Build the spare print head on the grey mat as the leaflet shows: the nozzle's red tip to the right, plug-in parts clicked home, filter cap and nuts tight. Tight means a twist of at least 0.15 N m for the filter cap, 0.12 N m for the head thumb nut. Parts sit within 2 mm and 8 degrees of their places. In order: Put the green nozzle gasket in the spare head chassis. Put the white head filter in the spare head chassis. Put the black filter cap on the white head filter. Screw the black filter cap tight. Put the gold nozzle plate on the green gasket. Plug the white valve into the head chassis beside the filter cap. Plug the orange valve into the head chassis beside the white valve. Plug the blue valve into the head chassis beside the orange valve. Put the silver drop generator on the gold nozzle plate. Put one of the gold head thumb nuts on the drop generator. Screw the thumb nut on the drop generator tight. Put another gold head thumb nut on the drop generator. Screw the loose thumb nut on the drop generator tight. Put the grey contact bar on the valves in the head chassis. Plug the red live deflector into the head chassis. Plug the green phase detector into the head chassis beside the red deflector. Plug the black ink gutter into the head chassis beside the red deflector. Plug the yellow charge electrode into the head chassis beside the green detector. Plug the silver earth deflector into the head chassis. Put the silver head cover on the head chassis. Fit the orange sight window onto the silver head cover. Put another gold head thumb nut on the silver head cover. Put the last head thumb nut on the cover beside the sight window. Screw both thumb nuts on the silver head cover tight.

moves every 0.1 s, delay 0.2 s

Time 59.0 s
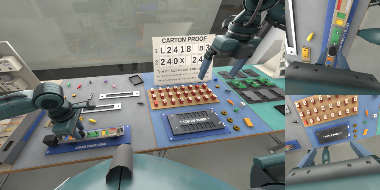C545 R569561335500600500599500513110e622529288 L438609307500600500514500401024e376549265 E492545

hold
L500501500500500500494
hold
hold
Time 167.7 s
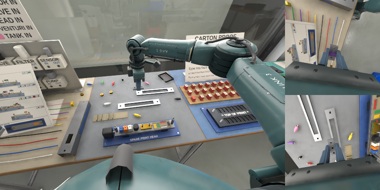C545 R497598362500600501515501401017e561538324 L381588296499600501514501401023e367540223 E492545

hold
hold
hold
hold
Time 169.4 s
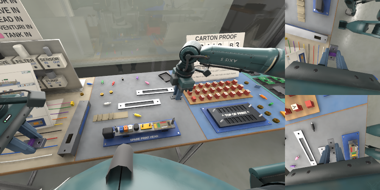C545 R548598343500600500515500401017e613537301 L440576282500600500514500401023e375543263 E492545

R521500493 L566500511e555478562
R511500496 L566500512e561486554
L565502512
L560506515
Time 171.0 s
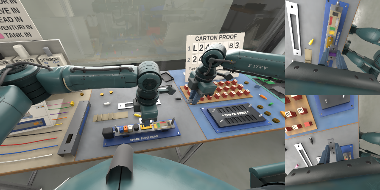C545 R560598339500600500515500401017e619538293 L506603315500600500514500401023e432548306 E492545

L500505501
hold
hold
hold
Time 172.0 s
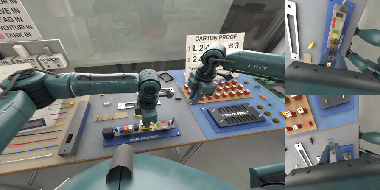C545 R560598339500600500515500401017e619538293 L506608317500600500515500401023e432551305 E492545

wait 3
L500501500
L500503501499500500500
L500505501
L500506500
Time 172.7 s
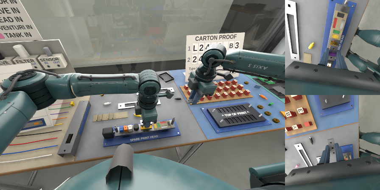C545 R560598339500600500515500401017e619538293 L506608317500600500516500401023e432551305 E492545

L500506500
L500505500e500499500
L500505500
L500505500
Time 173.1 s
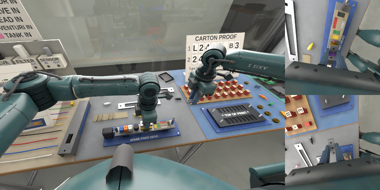C545 R560598339500600500515500401017e619538293 L506611317500600499516499401023e433552305 E492545

L500505500
L500505500
L500505500
L500505500
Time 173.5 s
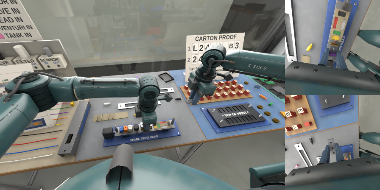C545 R560598339500600500515500401017e619538293 L507613317500600499516499401023e433553305 E492545

L500504500
hold
hold
L500500500
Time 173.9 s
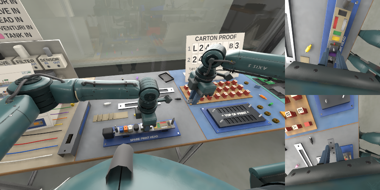C545 R560598339500600500515500401017e619538293 L507615317500600499516499401023e433554305 E492545

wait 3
L500500500500500500510
L500500500500500500508
hold
hold
L500495500
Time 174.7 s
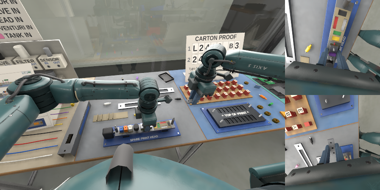C545 R560598339500600500515500401017e619538293 L507615317500600499516499401031e433554305 E492545

L500482500
L498470502501497500500
L494463504503490501500
L484467510504483501500
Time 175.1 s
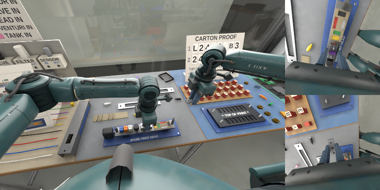C545 R560598339500600500515500401017e619538293 L506609317500600500517500401031e432550305 E492545

L465485520505479500500
L450501528506477499500
L445507532506476499500e456498485
L445507532506477499503
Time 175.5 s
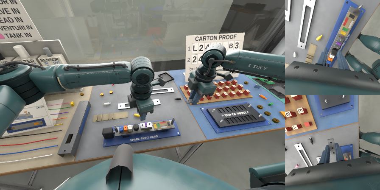C545 R560598339500600500515500401017e619538293 L495599324499600507542506410031e420546303 E492545

L446506532506477498500
L445507531506477498500
L444507532506477497500
L445507532506477497500
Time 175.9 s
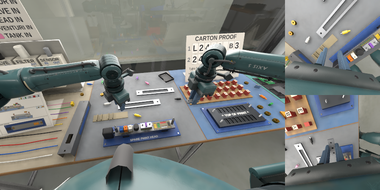C545 R560598339500600500515500401017e619538293 L470602338498599515572512432034e403546295 E492545

L444507532507476497500
L444506532507477496500e480501483
L445506532507478495500
L445506532507478495500
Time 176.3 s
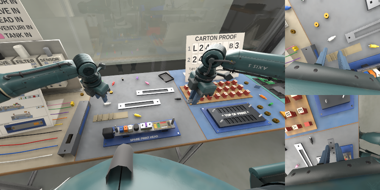C545 R560598339500600500515500401017e619538293 L445605352496597523592513463034e393548286 E492545

L445506532507478494500
L447507530507478494500
L454508527507480495500
L465510521506485496500
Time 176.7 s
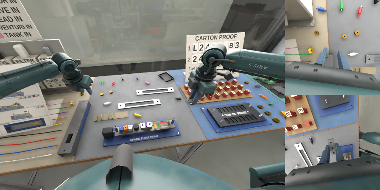C545 R560597339500600500515500401017e619538293 L420607366495595532600506498034e389551282 E492545

L482513511503493497500e502504501
L495514504
L500510501
L501505500500500501500
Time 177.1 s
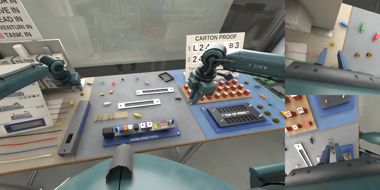C545 R560598339500600500515500401017e619538293 L407614374495593536599499516034e389554282 E492545

hold
hold
hold
hold
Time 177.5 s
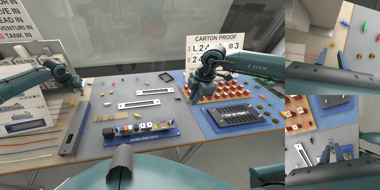C545 R560598339500600500515500401017e619538293 L408615374494593536599500516034e390554282 E492545

hold
L498511508
L496523515501500500500
L497526514
L498521511
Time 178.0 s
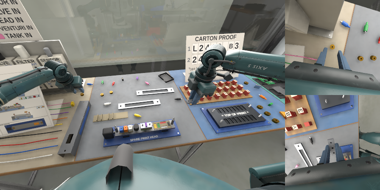C545 R560598339500600500515500401017e619538293 L407620377494593537599500516034e393557285 E492545

L499511506
hold
L500500500
hold
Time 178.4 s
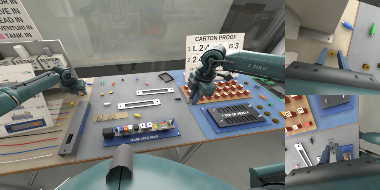C545 R560598339500600500515500401017e619538293 L406625380494593537599500516034e397560287 E492545

hold
L500502501
L500503502500500499500
L501504502
L500506502500500500503
L500500500
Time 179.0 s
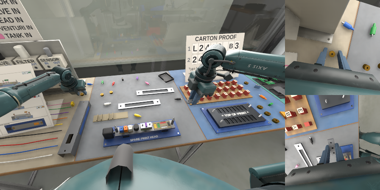C545 R560598339500600500515500401017e619538293 L406626381495593537599499516034e397560288 E492545

hold
hold
hold
hold
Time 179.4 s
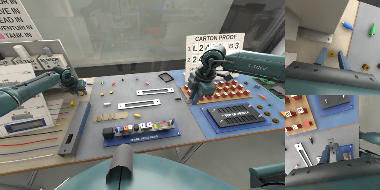C545 R560598339500600500515500401017e619538293 L406626380494593537599500516037e397560288 E492545

hold
L500499499
L500498498500500500492
L500498499
L500499500500500500492
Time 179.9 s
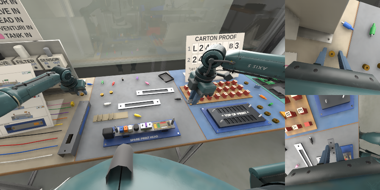C545 R560598339500600500515500401017e619538293 L406626380494593537599500516032e396560287 E492545

L500500500500500500492
L500500500500500500492
L500500500500500500492
hold
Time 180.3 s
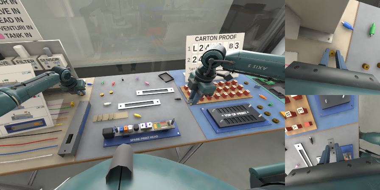C545 R560598339500600500515500401017e619538293 L406625380494593537599500516019e396560287 E492545

hold
L500500500500500500492
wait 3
L501485494
L502470488500501500500
L504462483498507501500
L512462479496515501500
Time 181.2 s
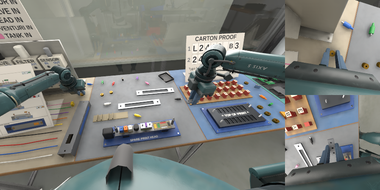C545 R560598339500600500515500401017e619538293 L406621378494593537599500516019e393557284 E492545

L530472474495521501500
L548484468494524501500e493490494
L557491465495526501500e497494498
L559493465495526500500e501497502
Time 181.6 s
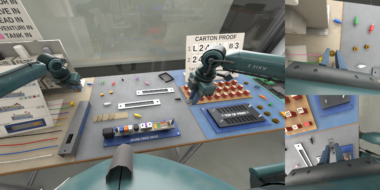C545 R560598339500600500515500401017e619538293 L419606366503595532599502486019e387551280 E492545

L561494464496527500500e504498505
L561494464497527499500e506499507
L561493464498526498500e509499510
L561493464498527498500
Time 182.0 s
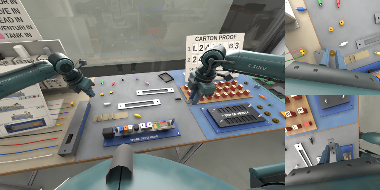C545 R560598339500600500515500401017e619538293 L446603350513596524586501449019e388550282 E492545

L560493465499527498500
L561493464500526497500
L560493464501526496500
L559493466502526496500
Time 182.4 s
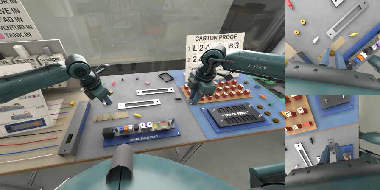C545 R560598339500600500515500401017e619538293 L469600337523596517562499422019e395550288 E492545

L555493468502524496500e526502518
L550496471502521496500e525501516
L537505479502516496500
L523515486502510497500
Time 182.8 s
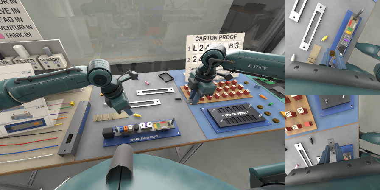C545 R560598339500600500515500401017e619538293 L497597320534594508525499403019e406552296 E492545

L511519493
L504518498500501500500
L500512500
L499507500
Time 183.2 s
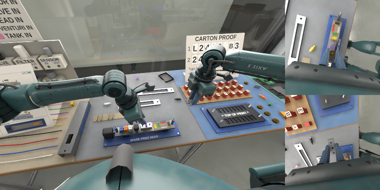C545 R560598339500600500515500401017e619538293 L504604316537593506516500401019e410557297 E492545

hold
hold
hold
hold
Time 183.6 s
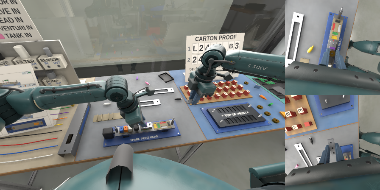C545 R560598339500600500515500401017e619538293 L504606316537593506516500401019e410558297 E492545

hold
L500501500
L500503501
L500504501500500499500
L500504500
L500505499
L500505500
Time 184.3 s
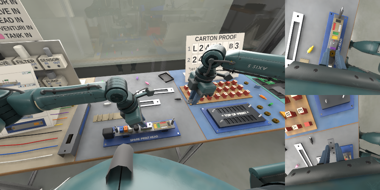C545 R560598339500600500515500401017e619538293 L504608317538592506516500401019e410559296 E492545

L500505500
L500505500
hold
hold
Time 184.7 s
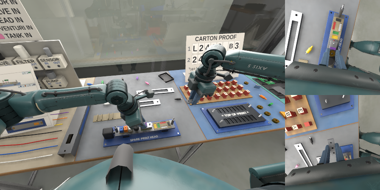C545 R560598339500600500515500401017e619538293 L504610316538592506516500401019e410560296 E492545

L500502500500500500510
L500502500500500500508
hold
hold
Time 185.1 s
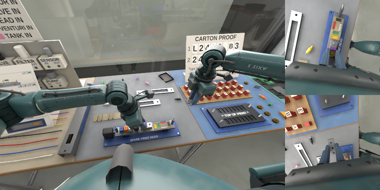C545 R560598339500600500515500401017e619538293 L504610316538592506516500401027e410560296 E492545

L500499500
L500495500499498502500
L499491501497493505500
L499493501493482511500
L498498500489471518500
